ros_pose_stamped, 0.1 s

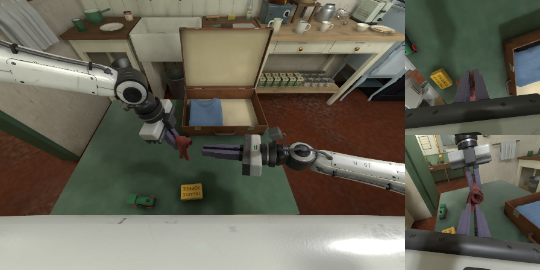R 357 -13 163, 22 94 -27, 92 -29 -27, 9. L 401 92 127, 1 -24 -97, 98 -19 6, 10. Base. Head 0 55. Camera 142 0 560, 57 0 -82, 0 -100 0
right_pose: {position: {x: 0.3573, y: -0.0130, z: 0.1633}, orientation: {x: -0.687, y: -0.403, z: -0.415, w: 0.440}}
right_gripper: {position: 0.0094}
left_pose: {position: {x: 0.4008, y: 0.0918, z: 0.1274}, orientation: {x: 0.767, y: 0.630, z: -0.072, w: 0.097}}
left_gripper: {position: 0.0097}
base: {forward: 0.0000, left: 0.0000, turn_left: 0.000}
head: {pan: 0.000, tilt: 0.960}

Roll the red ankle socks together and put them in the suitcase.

right_pose: {position: {x: 0.3525, y: -0.0179, z: 0.1639}, orientation: {x: -0.687, y: -0.428, z: -0.408, w: 0.422}}
right_gripper: {position: 0.0194}
left_pose: {position: {x: 0.4185, y: 0.0888, z: 0.1404}, orientation: {x: 0.748, y: 0.652, z: -0.063, w: 0.104}}
left_gripper: {position: 0.0057}
